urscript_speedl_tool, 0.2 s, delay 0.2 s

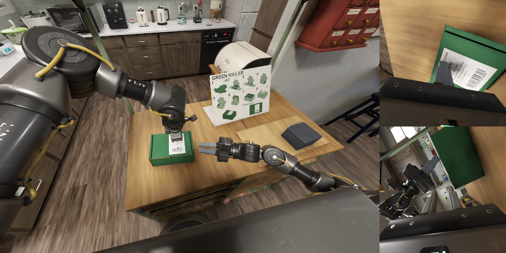R 55 497 297, -99 7 14, 3 97 -24, 27. L -68 513 384, -7 94 34, 19 35 -92, 0. Base. Head -11 49. Camera 1450, 0 76 65, 100 0 0

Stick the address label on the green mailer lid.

speedl(in_tool([0.040, -0.136, -0.187, 0.03, -0.01, 0.01]), a=5) # right
rq_move(69) # right
speedl(in_tool([-0.008, 0.060, -0.070, 0.00, 0.00, 0.00]), a=5) # left
rq_move(255) # left
set_base([0.000, 0.000, 0.00])
set_head([0.00, 0.00])
